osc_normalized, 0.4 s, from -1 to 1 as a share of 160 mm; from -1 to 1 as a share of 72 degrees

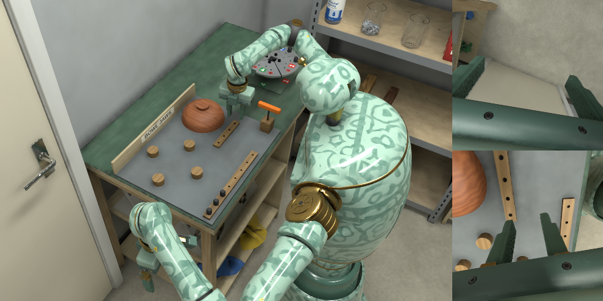R 426 -205 150, 0 -1 -100, -100 5 0, 35. L 422 420 169, -1 0 -100, -1 100 0, 110. Base. Camera 112 871 1178, 21 -65 -74, -94 -33 2

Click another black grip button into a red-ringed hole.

[-0.096, 0.569, -0.132, 0.000, 0.000, 0.000, 0.37, 0.000, 0.000, 0.000, 0.000, 0.000, 0.000, -1.00, 0.000, 0.000, 0.000]
